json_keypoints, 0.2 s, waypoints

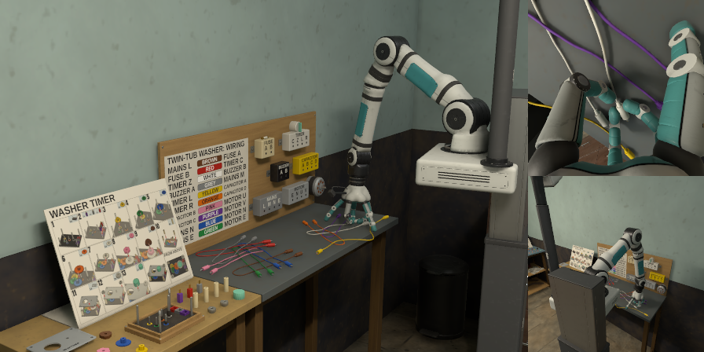R 459 -133 1, 2 7 -100, -23 -97 -7, 17, tips 0 -14 130, 101 -33 138, 12 13 131, -12 13 131, -103 -33 137. Base. Camera -255 2130 721, 42 -88 -22, -90 -43 0
{"arm": {"points": [456.3, -141.3, 120.4, 463.1, -114.5, 2.1, 454.5, -150.8, -0.6], "thumb": [0.0, -14.4, 130.0], "index": [101.4, -33.2, 138.0], "middle": [12.4, 13.2, 131.1], "ring": [-12.0, 12.8, 131.5], "little": [-103.0, -33.5, 137.4]}, "base": [0.0, 0.0, 0.000]}

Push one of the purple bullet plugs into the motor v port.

{"arm": {"points": [456.3, -141.3, 121.7, 461.3, -122.5, 2.8, 456.3, -143.4, 1.2], "thumb": [0.0, -12.9, 129.0], "index": [95.9, -31.3, 141.7], "middle": [8.3, 11.4, 129.1], "ring": [-8.3, 11.3, 129.1], "little": [-97.0, -31.5, 141.4]}}
